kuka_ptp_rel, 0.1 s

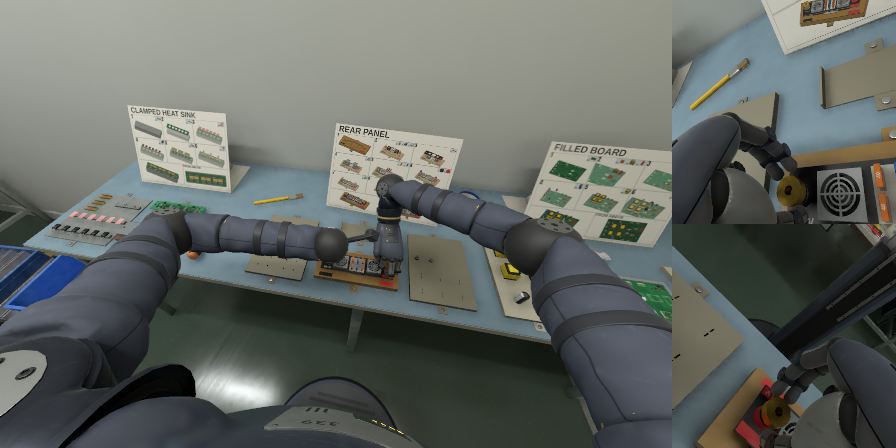R joints 76 10 -96 61 106 -104 -139, 486 -68 862, 0 1 -100, -98 -20 0, 31, tips 15 24 125, 24 69 125, 7 70 125, -10 41 66, -21 39 60. L joints 64 32 -91 114 29 -98 109, 484 111 862, 0 0 -100, -89 -45 0, 31, tips 15 -24 124, 24 -69 125, 6 -69 125, -10 -40 66, -21 -40 59. Torso joints 718. Base. Camera 127 16 1427, 64 13 -76, 19 -98 0

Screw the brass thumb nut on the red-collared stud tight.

R: GRIP(30.9)
L: PTP_REL {A1 0.00, A2 0.05, A3 0.00, A4 0.02, A5 0.00, A6 0.04, A7 0.00}
L: GRIP(30.4)
